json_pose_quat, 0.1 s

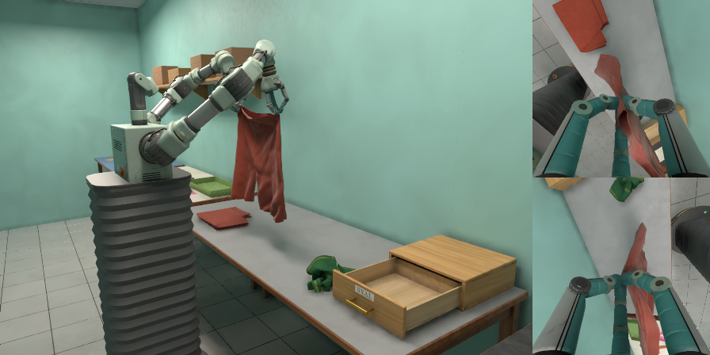R 527 -261 639, 26 0 -96, -68 71 -18, 0, tips 0 -7 142, 8 3 143, -6 2 142. L 526 95 640, 26 1 -97, 96 9 26, 1, tips 0 10 143, 6 -5 142, -7 -4 141. Base. Camera -366 -1632 691, 51 84 -20, 85 -52 -3
{"right": {"position": [0.527, -0.261, 0.639], "rotation": [0.123, -0.381, 0.915, -0.049], "gripper": 0.000, "thumb": [0.000, -0.007, 0.142], "index": [0.008, 0.003, 0.143], "middle": [-0.006, 0.002, 0.142]}, "left": {"position": [0.526, 0.095, 0.640], "rotation": [0.095, 0.668, 0.733, 0.091], "gripper": 0.001, "thumb": [0.000, 0.010, 0.143], "index": [0.006, -0.005, 0.142], "middle": [-0.007, -0.004, 0.141]}, "base": [0.000, 0.000, 0.000]}

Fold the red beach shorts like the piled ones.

{"right": {"position": [0.526, -0.261, 0.639], "gripper": 0.028, "thumb": [0.000, 0.015, 0.127], "index": [-0.022, -0.013, 0.115], "middle": [0.022, -0.013, 0.116]}, "left": {"position": [0.526, 0.096, 0.640], "gripper": 0.026, "thumb": [0.000, -0.014, 0.127], "index": [-0.022, 0.012, 0.116], "middle": [0.021, 0.012, 0.117]}}
